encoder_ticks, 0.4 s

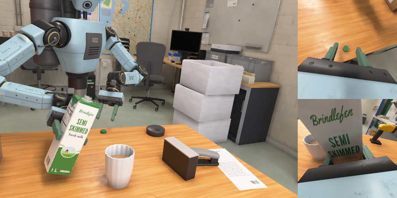R joints -17 62 -7 116 -30 -65 -108, 429 -547 134, 75 -64 -17, -54 -74 40, 66. L joints 50 3 -83 98 -142 55 17, 328 -215 67, 17 -69 -71, -97 -24 -1, 56. Torso joints 276. Camera 834 -1014 445, -35 89 -29, 92 38 9
1849,2749,1966,3365,1707,1305,824,66,2616,2080,1099,3167,436,2673,2236,56,276

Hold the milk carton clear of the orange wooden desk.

1871,2654,1954,3442,1676,1267,890,60,2618,2079,1097,3158,449,2664,2223,56,276
